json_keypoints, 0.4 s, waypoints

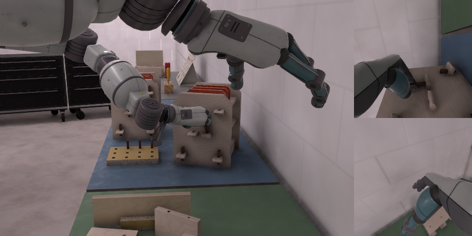R 904 -434 457, 48 51 -72, 73 -69 0, 119, tips 21 -14 152, 34 129 154, 9 130 155. L 897 293 188, 46 81 -37, -88 38 -27, 0, tips 22 -45 153, 24 -69 155, 9 -56 79. Base. Camera 704 -1005 565, 7 96 -26, 100 -7 -1
{"right": {"points": [846.4, -494.2, 542.8, 853.5, -385.7, 456.8, 954.3, -481.4, 456.7], "thumb": [21.2, -13.8, 151.8], "index": [33.6, 129.0, 154.0], "middle": [9.0, 130.0, 154.6]}, "left": {"points": [841.4, 196.6, 233.2, 887.8, 297.1, 185.8, 905.5, 289.5, 191.1], "thumb": [22.4, -45.3, 152.7], "index": [24.5, -68.9, 154.7], "middle": [8.9, -55.6, 78.8]}, "base": [0.0, 0.0, 0.000]}

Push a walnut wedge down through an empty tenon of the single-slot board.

{"right": {"points": [847.1, -493.9, 542.0, 854.1, -385.4, 456.0, 955.0, -481.1, 455.8], "thumb": [21.2, -13.7, 152.1], "index": [33.6, 129.6, 154.0], "middle": [8.9, 130.2, 154.6]}, "left": {"points": [854.1, 192.1, 226.5, 895.5, 294.2, 177.8, 913.6, 286.4, 180.9], "thumb": [25.7, -63.3, 146.6], "index": [27.0, -51.8, 147.9], "middle": [8.9, -55.7, 78.7]}, "base": [0.1, 0.1, 0.000]}
